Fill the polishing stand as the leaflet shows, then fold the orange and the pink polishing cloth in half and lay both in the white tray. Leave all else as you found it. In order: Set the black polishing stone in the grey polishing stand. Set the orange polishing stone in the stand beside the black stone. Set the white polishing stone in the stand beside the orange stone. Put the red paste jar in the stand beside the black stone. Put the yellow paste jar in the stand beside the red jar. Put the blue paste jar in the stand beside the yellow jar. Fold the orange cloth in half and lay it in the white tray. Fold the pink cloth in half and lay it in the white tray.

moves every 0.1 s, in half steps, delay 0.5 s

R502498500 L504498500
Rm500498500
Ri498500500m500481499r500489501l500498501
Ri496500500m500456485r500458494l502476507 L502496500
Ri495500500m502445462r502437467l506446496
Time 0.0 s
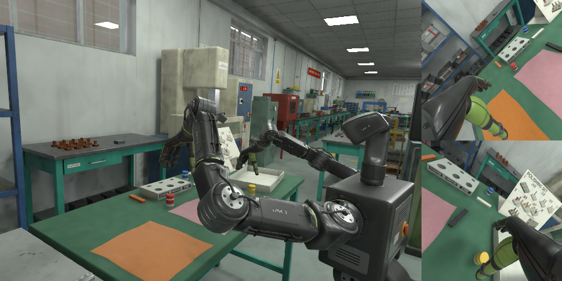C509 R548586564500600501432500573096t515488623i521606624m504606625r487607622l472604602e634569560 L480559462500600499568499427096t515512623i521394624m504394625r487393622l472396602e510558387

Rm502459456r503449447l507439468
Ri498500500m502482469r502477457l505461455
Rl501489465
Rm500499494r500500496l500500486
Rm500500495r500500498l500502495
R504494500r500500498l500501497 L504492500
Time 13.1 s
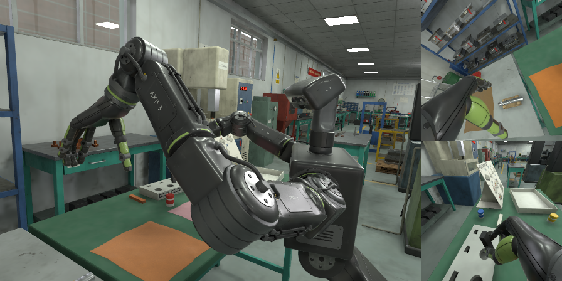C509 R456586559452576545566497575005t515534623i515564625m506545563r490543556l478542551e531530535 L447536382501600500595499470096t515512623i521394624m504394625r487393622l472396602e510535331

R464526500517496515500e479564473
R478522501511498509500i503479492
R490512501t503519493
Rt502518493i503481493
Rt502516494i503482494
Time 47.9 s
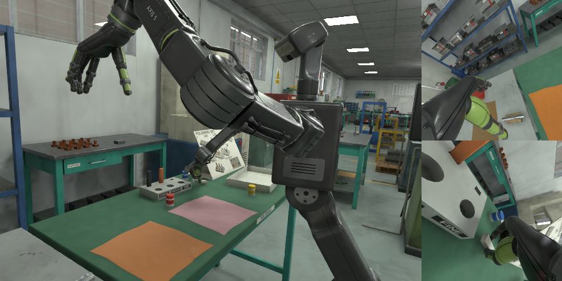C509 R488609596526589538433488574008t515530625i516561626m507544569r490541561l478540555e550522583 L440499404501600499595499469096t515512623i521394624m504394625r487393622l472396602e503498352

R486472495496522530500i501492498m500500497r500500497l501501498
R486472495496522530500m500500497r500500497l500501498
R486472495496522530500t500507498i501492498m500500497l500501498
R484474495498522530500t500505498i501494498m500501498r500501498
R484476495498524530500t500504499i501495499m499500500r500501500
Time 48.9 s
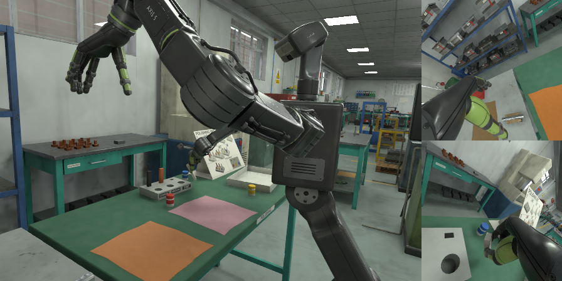C509 R479594593485595528483470594007t515531624i515562626m507544565r490541558l478541553e553522585 L440499404501600499595499469096t515512623i521394624m504394625r487393622l472396602e503498352

R478484491496522530500
R478486491496524530500t501504499i500495499
R476486491496524530500t501503499i500496499m500500501r500500501
R475490489496522530500l500500501
R473496489498522530500t500502500m500500502r500500502l500500502e473510479
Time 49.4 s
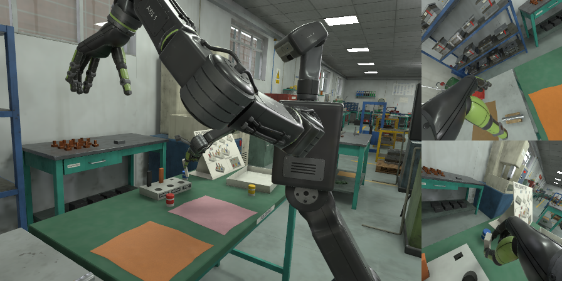C509 R472589591465589530512473595007t515530624i516562626m506544568r490541560l479540554e550524583 L440499404501600499595499469096t515512623i521394624m504394625r487393622l472396602e503498352

R474502491498522530500m500500502e465504474
R476508491496522532500t500504499e463504472
R480514491495520528500e465504472
R488518495497518522500t500503499e473508475
R494516498499512516500
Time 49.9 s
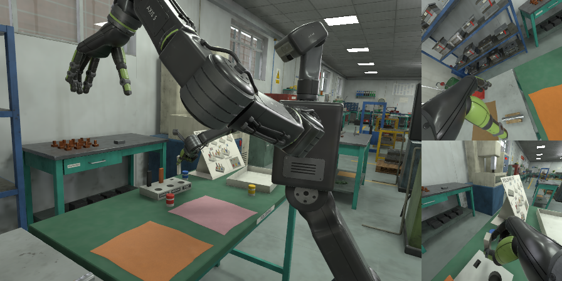C509 R464585589448578536538484591008t515530624i515562626m506544569r490541561l479540555e544528579 L440499404501600499595499469096t515512623i521394624m504394625r487393622l472396602e503498352

R498514498499506510500t501504499
R500508500t501506499
R500502500i500496499m500500499l501500499
Rr500500499
Rt501504499
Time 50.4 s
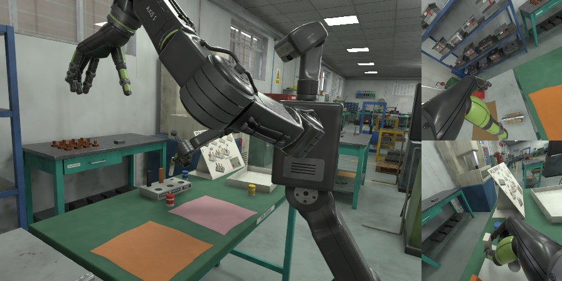C509 R457587587437564545557499582008t515530624i515561626m506544571r490541562l478540557e536529573 L440499404501600500595499469096t515512623i521394624m504394625r487393622l472396602e503498352

Rt501503499
R504492502498502494500t501502499i501496499
R502484504491504484500m500500501r500500501l500500501
R500484506489504479500t500503499
R500494508491504478500t500507499i500495499
